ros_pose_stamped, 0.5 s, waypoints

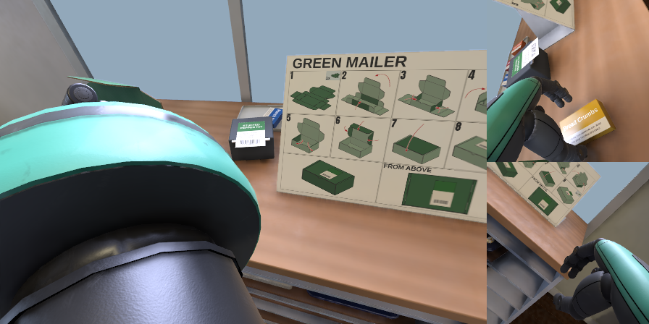R 412 -218 98, 20 27 -94, 54 77 33, 31, tips 15 24 125, 24 70 125, 6 70 125, -10 40 66, -21 39 60. L 82 567 57, 3 7 -100, -92 40 0, 68, tips 15 -5 125, 24 -88 126, 6 -88 126, -10 -40 66, -21 -39 60. Base. Head 62 38. Camera 99 76 422, 28 70 -66, 88 -47 -12
right_pose: {position: {x: 0.4117, y: -0.2177, z: 0.0975}, orientation: {x: 0.299, y: 0.939, z: 0.160, w: 0.055}}
right_gripper: {position: 0.0311}
right_thumb: {thumb_x: 0.0154, thumb_y: 0.0240, thumb_z: 0.1245}
right_index: {index_x: 0.0240, index_y: 0.0701, index_z: 0.1251}
right_middle: {middle_x: 0.0062, middle_y: 0.0701, middle_z: 0.1253}
right_ring: {ring_x: -0.0100, ring_y: 0.0402, ring_z: 0.0657}
right_little: {little_x: -0.0212, little_y: 0.0388, little_z: 0.0599}
left_pose: {position: {x: 0.0817, y: 0.5670, z: 0.0574}, orientation: {x: -0.549, y: 0.835, z: 0.021, w: 0.029}}
left_gripper: {position: 0.0681}
left_thumb: {thumb_x: 0.0148, thumb_y: -0.0052, thumb_z: 0.1247}
left_index: {index_x: 0.0240, index_y: -0.0882, index_z: 0.1258}
left_middle: {middle_x: 0.0062, middle_y: -0.0884, middle_z: 0.1257}
left_ring: {ring_x: -0.0100, ring_y: -0.0404, ring_z: 0.0659}
left_little: {little_x: -0.0212, little_y: -0.0385, little_z: 0.0597}
base: {forward: 0.0000, left: 0.0000, turn_left: 0.000}
head: {pan: 1.083, tilt: 0.663}

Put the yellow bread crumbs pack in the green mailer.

right_pose: {position: {x: 0.4118, y: -0.2177, z: 0.0975}, orientation: {x: 0.299, y: 0.939, z: 0.160, w: 0.055}}
right_gripper: {position: 0.0312}
right_thumb: {thumb_x: 0.0157, thumb_y: 0.0245, thumb_z: 0.1245}
right_index: {index_x: 0.0237, index_y: 0.0707, index_z: 0.1250}
right_ring: {ring_x: -0.0101, ring_y: 0.0403, ring_z: 0.0657}
right_little: {little_x: -0.0209, little_y: 0.0387, little_z: 0.0599}
left_pose: {position: {x: 0.0838, y: 0.5668, z: 0.0185}, orientation: {x: -0.534, y: 0.845, z: 0.020, w: 0.029}}
left_gripper: {position: 0.0680}
left_thumb: {thumb_x: 0.0149, thumb_y: -0.0053, thumb_z: 0.1248}
left_index: {index_x: 0.0240, index_y: -0.0884, index_z: 0.1258}
left_middle: {middle_x: 0.0062, middle_y: -0.0886, middle_z: 0.1258}
left_ring: {ring_x: -0.0101, ring_y: -0.0404, ring_z: 0.0660}
left_little: {little_x: -0.0209, little_y: -0.0386, little_z: 0.0598}
head: {pan: 1.082, tilt: 0.663}
